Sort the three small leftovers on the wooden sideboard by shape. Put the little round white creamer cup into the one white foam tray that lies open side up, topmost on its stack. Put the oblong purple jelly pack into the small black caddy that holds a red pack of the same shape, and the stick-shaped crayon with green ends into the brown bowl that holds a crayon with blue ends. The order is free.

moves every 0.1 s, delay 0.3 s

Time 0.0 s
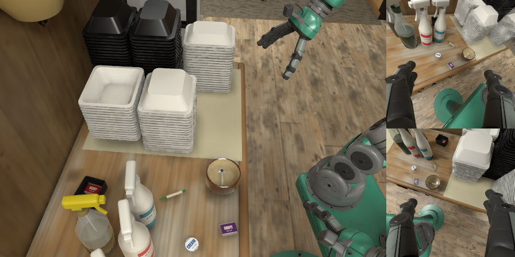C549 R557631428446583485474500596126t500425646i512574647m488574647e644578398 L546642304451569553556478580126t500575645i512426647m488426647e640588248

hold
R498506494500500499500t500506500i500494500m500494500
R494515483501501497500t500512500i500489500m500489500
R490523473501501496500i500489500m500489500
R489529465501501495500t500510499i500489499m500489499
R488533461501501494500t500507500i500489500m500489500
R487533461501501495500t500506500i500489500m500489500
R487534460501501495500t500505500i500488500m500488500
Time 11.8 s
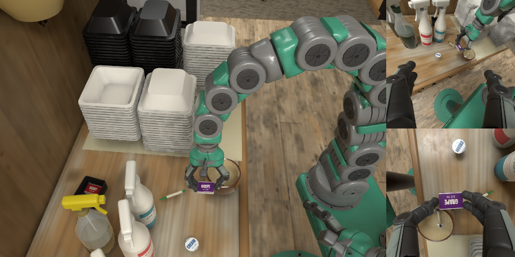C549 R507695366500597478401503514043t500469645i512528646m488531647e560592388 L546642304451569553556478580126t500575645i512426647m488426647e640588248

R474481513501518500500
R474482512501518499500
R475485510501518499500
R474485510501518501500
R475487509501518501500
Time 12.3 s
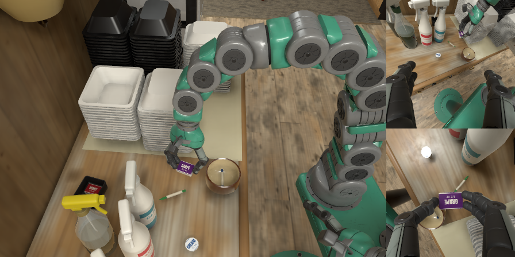C549 R493683375494598481412504547043t500469646i512528646m488531647e555589387 L546642304451569553556478580126t500575645i512426647m488426647e640588248

R474489507500519500500
R474490506500519500500
R475492505500518501500
R475492505500518501500
R476495503499518501500
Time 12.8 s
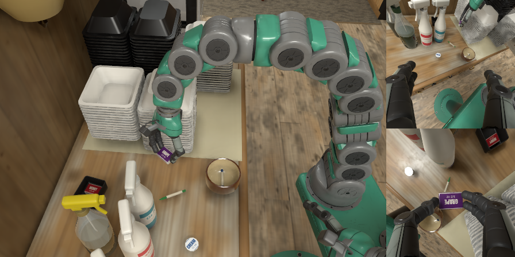C549 R479675380490598485433504574043t500469646i512528646m488531647e547590386 L546642304451569553556478580126t500575645i512426647m488426647e640588248

R475497502499518501500
R475499501499518501500
R475501500499518502500
R475501498499518502500
R476504496499518501500
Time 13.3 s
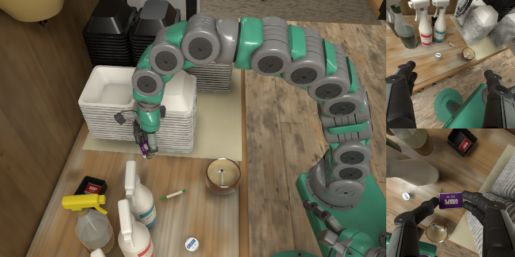C549 R465672382485598489462504592043t500469646i512528646m488531647e538593385 L546642304451569553556478580126t500575645i512426647m488426647e640588248

R476506496498518502500
R475507495498518503500
R476510493498518502500
R477513491498518502500
R477514490498518503500
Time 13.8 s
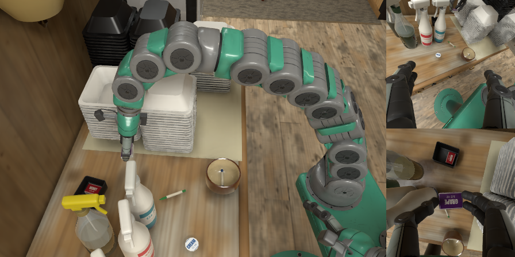C549 R451673381480598493494506600043t500469646i512528646m488531647e529599384 L546642304451569553556478580126t500575645i512426647m488426647e640588248

R477515488497518503500
R477519487497518502500
R477522486497517503500
R477522484497517504500
R478522483497517504500
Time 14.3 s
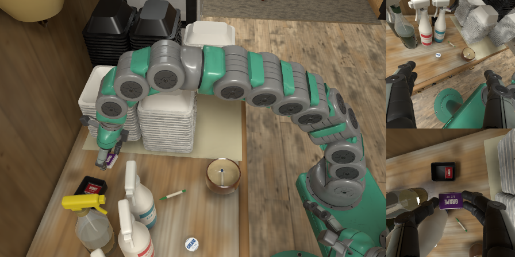C549 R438680377474597497528510595043t500469646i512528646m488531647e519608381 L546642304451569553556478580126t500575645i512426647m488426647e640588248

R480523483497515503500
R484521485497513503500
R488518488497510503500
R492513491498507502500
hold
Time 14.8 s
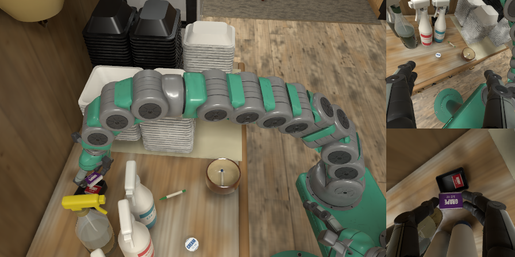C549 R426692369469595501555517582043t500469646i512528646m488531647e510620376 L546642304451569553556478580126t500575645i512426647m488426647e640588248

hold
hold
hold
R492505508501498502500
R484510516502496503500
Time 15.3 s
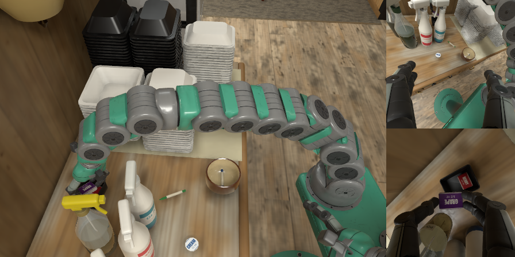C549 R422697365467594502563521575043t500469646i512528646m488531647e507624373 L546642304451569553556478580126t500575645i512426647m488426647e640588248

R483517518502496502500
R486520513502496501500
R492522508501498499500
R497523503501500497500
R499522500500500496500e489520504
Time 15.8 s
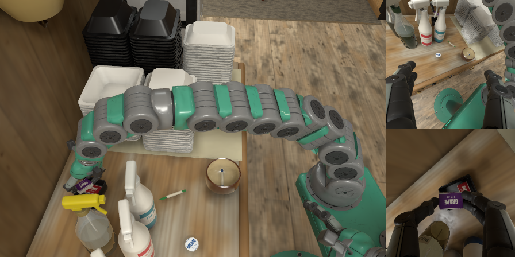C549 R417702370465594502560521578043t500469646i512528646m488531647e504628377 L546642304451569553556478580126t500575645i512426647m488426647e640588248

R500518499500500496500
R500514500
R499510500500500498500
R500506501
hold
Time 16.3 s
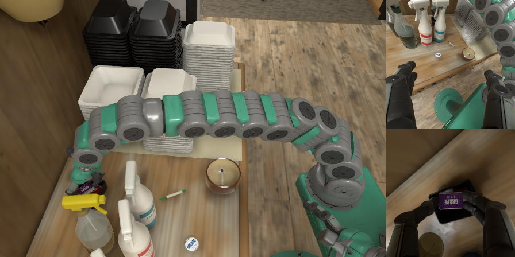C549 R415713372470595503559517579043t500469646i512528646m488531647e498638380 L546642304451569553556478580126t500575645i512426647m488426647e640588248

hold
hold
Rt500503499m500498499
Rt500501500m500500501
Rt500499500i500501500m500501500
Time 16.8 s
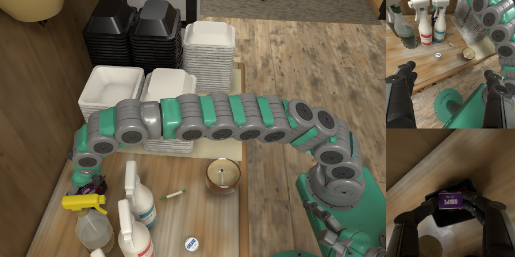C549 R415716373471596503560515579043t500469646i512528646m488530647e497640380 L546642304451569553556478580126t500575645i512426647m488426647e640588248

Rt500498500i500502500m500502500
Rt500498500i500503500m500503500
Rt500497500i500504500m500503500
Rt500497500i500505500m500504500
Ri500506500m500504500
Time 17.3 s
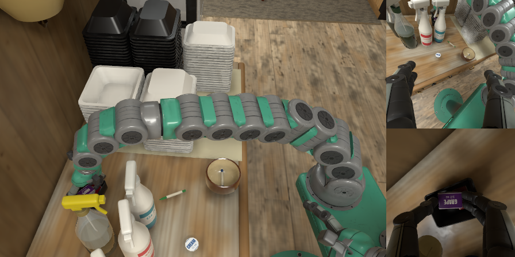C549 R415716373472596503560515579046t500467646i512529646m488531647e497640380 L546642304451569553556478580126t500575645i512426647m488426647e640588248

Rm500504500
Ri500504500
Rm500503500
hold
hold
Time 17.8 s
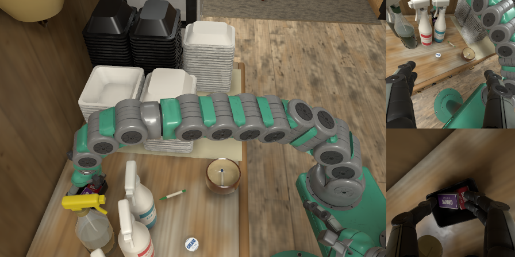C549 R415716372472596503560515579053t500464646i512533646m488535647e497640380 L546642304451569553556478580126t500575645i512426647m488426647e640588248

Rt500498500
Ri500504501
hold
R501493500500499501500m500501500
R503480501500499502500
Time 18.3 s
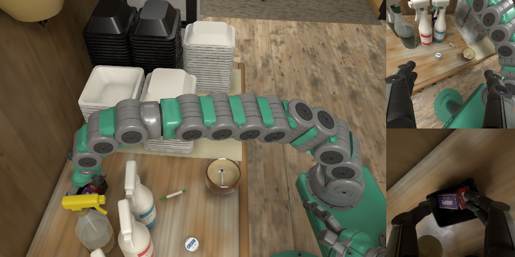C549 R415716372472596503560515579053t500464646i512533646m488536647e497640380 L546642304451569553556478580126t500575645i512426647m488426647e640588248

R509468504500497502500t500499500i500501500m500499500
R518462508501495500500t500501500i500499500
R528461511501493498500i500498500m500498500e525464506
R534466513501491498500e531463506
R538471515501490499500
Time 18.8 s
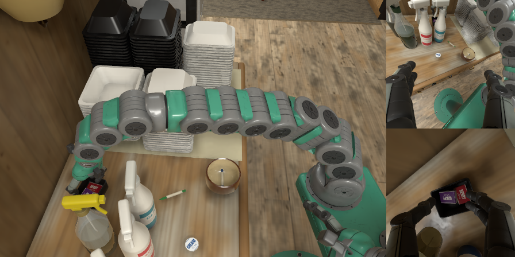C549 R418706374469595502556516581057t500463646i512536647m488537647e501634380 L546642304451569553556478580126t500575645i512426647m488426647e640588248

R539478516501490500500
R541482515501490500500
R544484515502489500500
R547487512502487501500
R550492505502486501500
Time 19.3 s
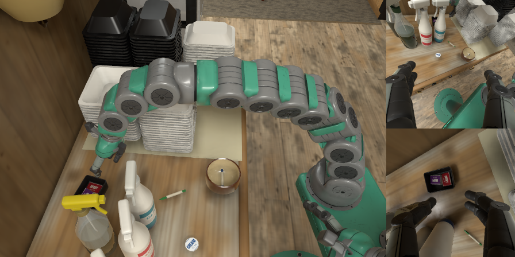C549 R437690381469595499542515590054t500464646i512535647m488535647e519613380 L546642304451569553556478580126t500575645i512426647m488426647e640588248

R550497496502485501500
R549501486503485502500
R546506478503485502500
R542509472503485502500
R539511468503485502500
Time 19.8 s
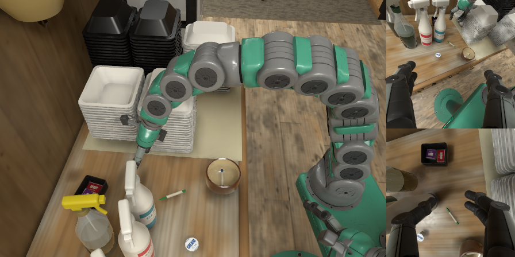C549 R463686382466594494518513598054t500464646i512535647m488535647e542597379 L545642304451569553556478580126t500575645i512426647m488426647e640588248

R535514466502486502500
R534515464502487502500
R531515463502487502500
R531517462502488501500
R528516461502488502500
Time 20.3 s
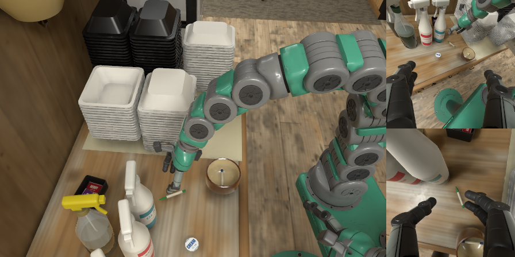C549 R484692365463592489490508599054t500464646i512535647m488535647e562593372 L546642304451569553556478580126t500575645i512426647m488426647e640588248

R527517462502489502500
R522515465502490503500
R519515469501491502500
R515512475501493501500
R511508481501495501500
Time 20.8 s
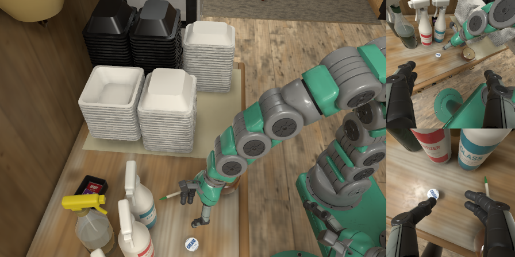C549 R499700344462591485469502595054t500464646i512535647m488535647e572595363 L546642304451569553556478580126t500575645i512426647m488426647e640588248

R506504490
hold
hold
R496511499t500501500i500499500m500499500
R492522496
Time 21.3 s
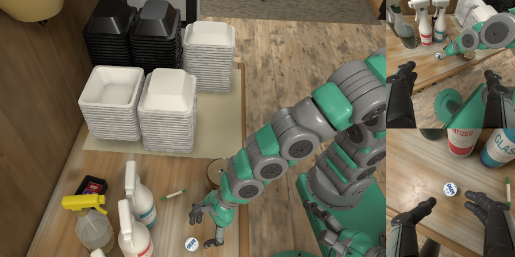C549 R505705334461591483460500592054t500464646i512535647m488535647e576597356 L546642304451569553556478580126t500575645i512426647m488426647e640588248

R490525495
R491522496
R493520497
R493517497
R494512497
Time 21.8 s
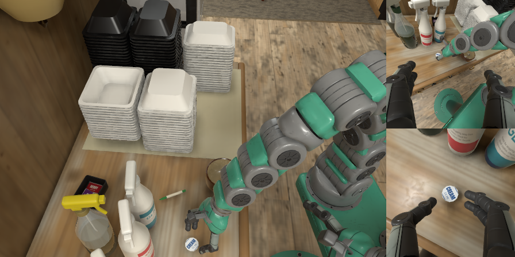C549 R502714333462591483460500592053t500464646i512534647m488534647e569601355 L546642304451569553556478580126t500575645i512426647m488426647e640588248

R496509498
hold
hold
hold
Rt500505500i500495500m500495500
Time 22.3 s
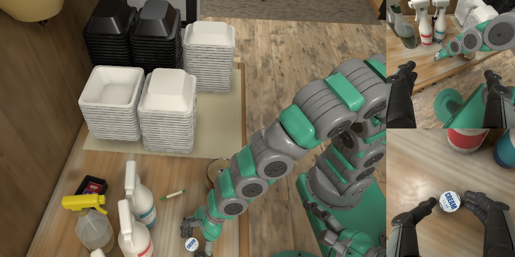C549 R499721331462591483460500592053t500464646i512534647m488534647e562606353 L546642304451569553556478580126t500575645i512426647m488426647e640588248

hold
Rt500506500i500495500m500495500
Rt500506500i500495500m500494500
Rt500506500i500495500m500494500
Rt500506500i500495500m500494500
Rt500506500i500495500m500494500
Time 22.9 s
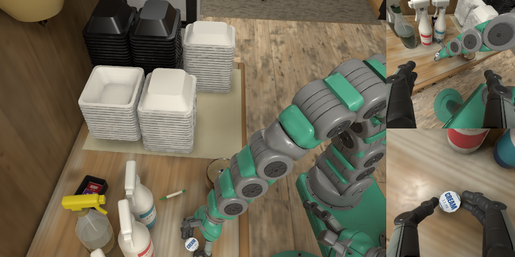C549 R499721331461591483460500592043t500469646i512530647m488530647e561607353 L546642304451569553556478580126t500575645i512426647m488426647e640588248

Rt500506500i500495500m500494500
Rt500506500i500495500m500494500
Rt500506500i500494500m500494500
Rt500502499i500499499m500498499
Rt500505498i500497499m500496499
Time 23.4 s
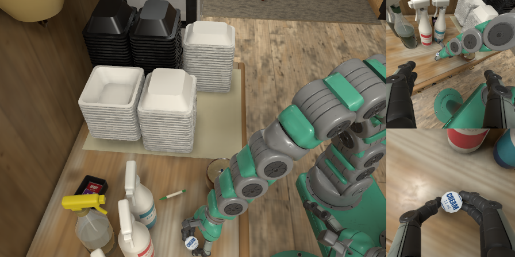C549 R499721331461591483460500592027t500478646i512523647m488522647e561607353 L546642304451569553556478580126t500575645i512426647m488426647e640588248

R500501500i500497498m500496498
Rt500506498i500496499m500495498
hold
hold
R499494501
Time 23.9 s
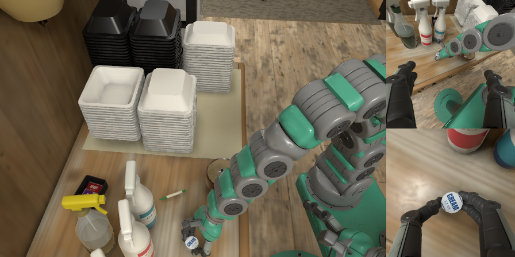C549 R499721331461591483460500592024t500480646i512521646m488521647e561607353 L546642304451569553556478580126t500575645i512426647m488426647e640588248

R499487503
R498481504
R497478504
R496477504
R497480504
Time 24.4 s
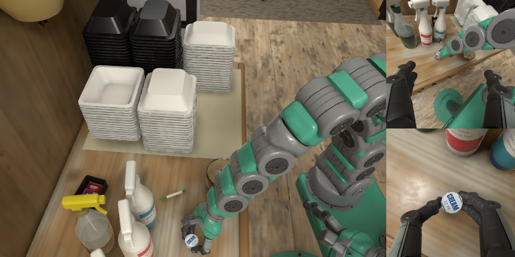C549 R498718332462591483460500592024t500480646i512521646m488520647e563605354 L546642304451569553556478580126t500575645i512426647m488426647e640588248

R499489502
hold
hold
hold
hold
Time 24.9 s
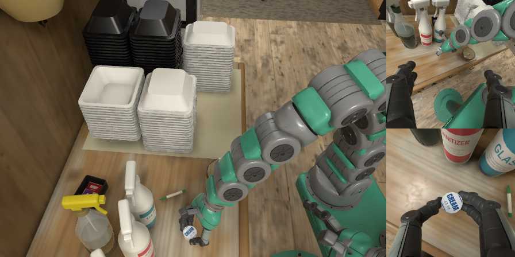C549 R497708334461591483460500592024t500480646i512521646m488520647e567600356 L546642304451569553556478580126t500575645i512426647m488426647e640588248

R494490510500502500500
R489479521500504499500
R485472530501506499500
R482468534501507499500
R480466536501507499500
R480467537501508499500
R480468538501508499500
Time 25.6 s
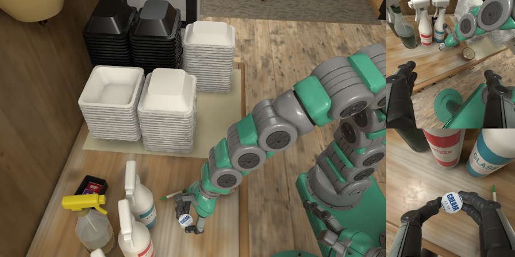C549 R493701342461591486465500594024t500480646i512521646m488520647e568597359 L546642304451569553556478580126t500575645i512426647m488426647e640588248

R479469538501508499500
R478471539502508499500
R479472539502508499500
R478474540501508500500
R478475541501508500500
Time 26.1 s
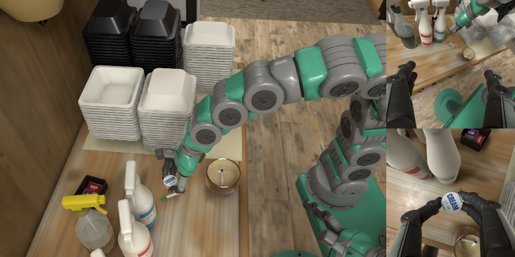C549 R483683363462592492478499598024t500480646i512521646m488520647e566591367 L546642304451569553556478580126t500575645i512426647m488426647e640588248

R477476542501508500500
R477477542501509500500
R476479543501509500500
R475483543502509500500
R475484544502508500500
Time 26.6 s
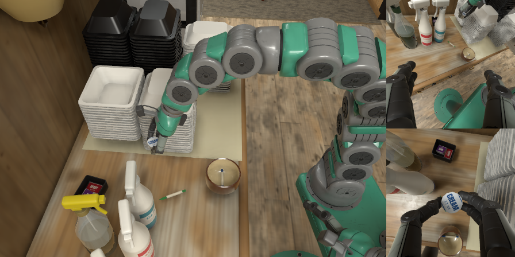C549 R472669385463593500493498600024t500480646i512521646m488520647e558588376 L546642304451569553556478580126t500575645i512426647m488426647e640588248

R475486544501508501500
R474490546501508501500
R474491545502508501500
R473495546502508501500
R474497545501508501500
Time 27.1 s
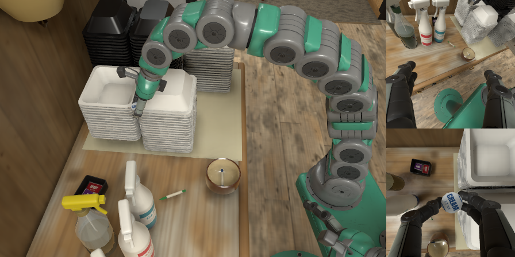C549 R459659410464593507509496599024t500480646i512521646m488520647e545589390 L546642304451569553556478580126t500575645i512426647m488426647e640588248

R476501541501508501500
R479502536501507501500
R482503529502505503500
R487504522502503503500
R493503512501502502500
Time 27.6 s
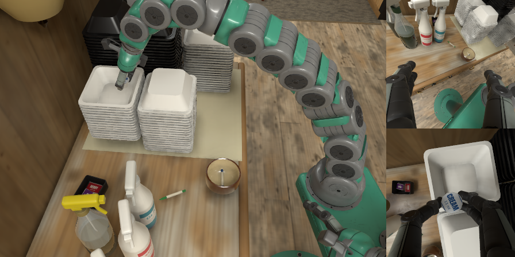C549 R446656434465593514524494597024t500480646i512521646m488520647e530598408 L546642304451569553556478580126t500575645i512426647m488426647e640588248

hold
hold
hold
hold
R492507501501500503500
